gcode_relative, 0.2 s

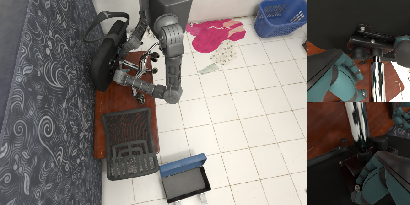R 283 -96 687, 27 -85 -44, 50 52 -69, 10, tips 15 29 124, 15 65 125, 7 43 74, -10 40 66. L 288 92 667, -69 -38 -62, -73 42 55, 22, tips 15 -29 124, 21 -66 126, 4 -66 125, -12 -66 122. Base. Camera 322 795 1839, -12 -32 -94, -95 32 1

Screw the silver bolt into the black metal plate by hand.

T1 G91 G1 X0.4 Y0.0 Z-0.4 A0.0 B-0.1 C0.2 S6.6
T1 M100 (thumb) 0.1 3.9 0.0
T1 M100 (index) 1.2 -4.7 0.0
